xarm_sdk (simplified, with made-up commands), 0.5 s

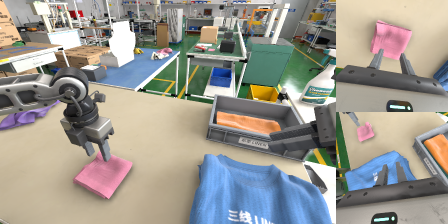R 423 -105 212, 18 70 -69, 97 -23 3, 22. L 330 315 106, 0 -1 -100, 1 -100 1, 46. Base. Head 20 34. Camera 123 31 448, 77 28 -57, 34 -94 0
right.set_servo_cartesian([423.3, -105.3, 211.8, 177.5, -46.0, 78.6])
right.set_gripper_position(173)
left.set_servo_cartesian([330.0, 314.7, 106.2, 179.4, -0.3, 0.7])
left.set_gripper_position(354)
base.move(0.0, 0.0, 0.0)
head.move(20.1, 34.4)

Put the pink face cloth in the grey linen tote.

right.set_servo_cartesian([423.2, -105.7, 211.6, 177.6, -46.1, 78.5])
left.set_servo_cartesian([329.9, 300.3, 106.4, 182.8, -0.3, 0.7])
left.set_gripper_position(378)
base.move(0.1, 0.0, 0.0)
